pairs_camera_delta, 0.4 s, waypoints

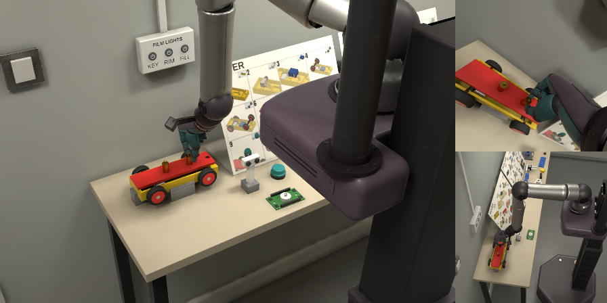R -95 10 1368, 1 82 57, -51 -49 71, 4, tips 14 35 124, 15 63 126, 6 44 69, -10 42 62, -22 40 56. Base. Camera 884, -1 -82 -57

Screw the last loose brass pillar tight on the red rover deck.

position x=-3 y=+1 z=-2 grip=+2 thumb thumb_x=-10 thumb_y=-1 thumb_z=+0 index index_x=+12 index_y=+0 index_z=+0 middle middle_x=+0 middle_y=+0 middle_z=-1 ring ring_x=+0 ring_y=+0 ring_z=-1 little little_x=+0 little_y=+0 little_z=+0 | base forward=+0 left=+0 turn_left=+0.0
